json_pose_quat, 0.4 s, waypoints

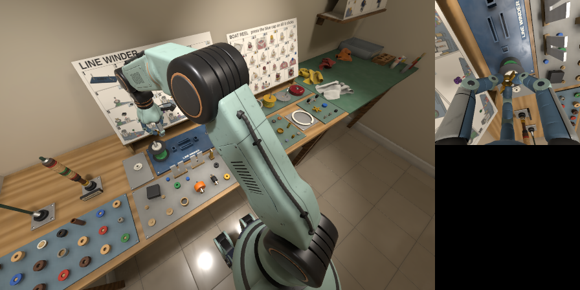R 552 152 167, 0 -1 -100, -69 73 0, 14, tips 0 -16 146, 13 8 146, -12 7 146. Base. Camera 37 171 669, 50 -32 -80, -53 -85 0
{"arm": {"position": [0.552, 0.152, 0.167], "rotation": [0.002, 0.371, -0.929, 0.003], "gripper": 0.014, "thumb": [0.000, -0.016, 0.146], "index": [0.013, 0.008, 0.146], "middle": [-0.012, 0.007, 0.146]}, "base": [0.000, 0.000, 0.000]}

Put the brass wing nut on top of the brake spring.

{"arm": {"position": [0.549, 0.190, 0.146], "rotation": [-0.001, 0.449, -0.894, -0.001], "gripper": 0.000, "thumb": [0.000, -0.004, 0.139], "index": [-0.001, -0.004, 0.137], "middle": [0.000, -0.002, 0.139]}}
